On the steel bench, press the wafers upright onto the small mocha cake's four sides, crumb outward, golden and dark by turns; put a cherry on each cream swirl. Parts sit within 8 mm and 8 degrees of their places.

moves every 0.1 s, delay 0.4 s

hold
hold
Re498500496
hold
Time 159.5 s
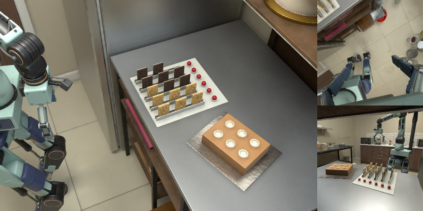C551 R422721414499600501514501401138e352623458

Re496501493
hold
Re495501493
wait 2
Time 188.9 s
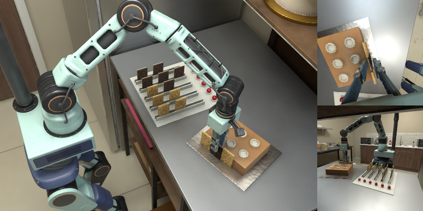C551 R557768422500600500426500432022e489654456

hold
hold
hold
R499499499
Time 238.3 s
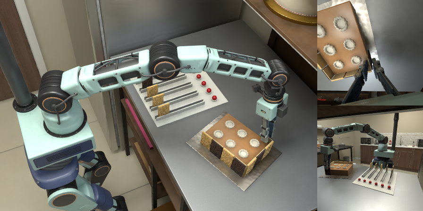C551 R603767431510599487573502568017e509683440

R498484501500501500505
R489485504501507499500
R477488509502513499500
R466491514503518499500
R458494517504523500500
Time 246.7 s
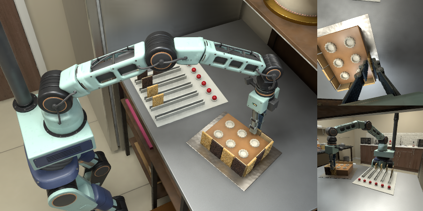C551 R595766440503600493573502568017e506677442

R467491534501516499500
R460493539501520500500
R456496542501524500500
R456498543501527500500
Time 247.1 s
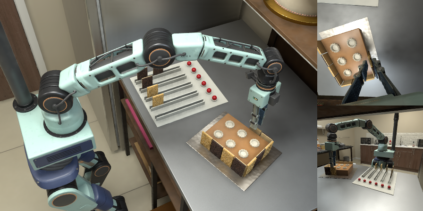C551 R593760442503600493575502566022e504673444

R454500545502529501500
R455501544502531501500
R454502545501533501500
R454501545501533501500e472488526
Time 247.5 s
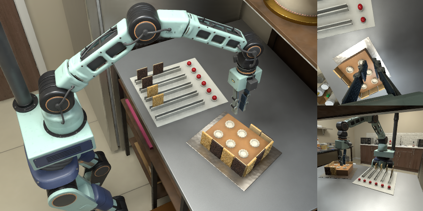C551 R577757458503600493591501541022e493657453

R454502544501533501500
R455502544500534501500
R455503544500533502500
R453503546500532502500
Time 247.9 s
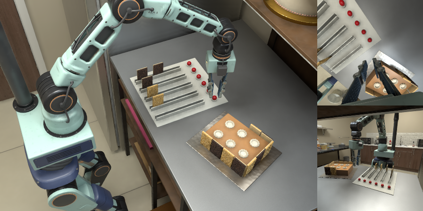C551 R560757474500600494600500503022e480648464

R454504544500530501500
R455503544500528501500
R456503542499525501500
R458504540499522501500e477501519
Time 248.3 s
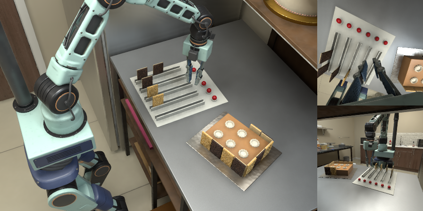C551 R537758496496600495586501450022e468644473

R465504534500518501500e480502516
R472503527500514501500
R485501515500508501500
hold
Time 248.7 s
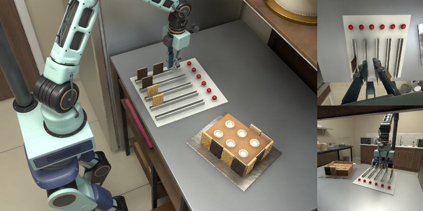C551 R517760515494600496558500419022e457643481

R500500500
hold
R500502499
R500512498500500501500
